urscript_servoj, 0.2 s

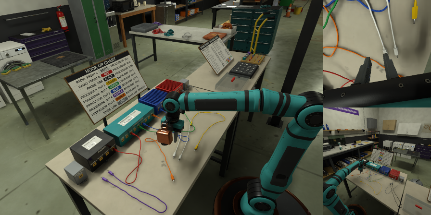R joints 0 -9 108 4 80 -82, 565 14 90, 2 8 -100, -99 16 0, 28. Base. Camera 362 739 815, 27 -78 -57, -96 -29 -5
servoj([0.0064, -0.1614, 1.8866, 0.0776, 1.3979, -1.4265])
rq_move(190)
set_base([0.000, 0.000, 0.0000])

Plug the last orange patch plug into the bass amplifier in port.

servoj([-0.1599, -0.1741, 1.8974, 0.0493, 1.4129, -1.5602])
set_base([0.000, 0.000, 0.0003])
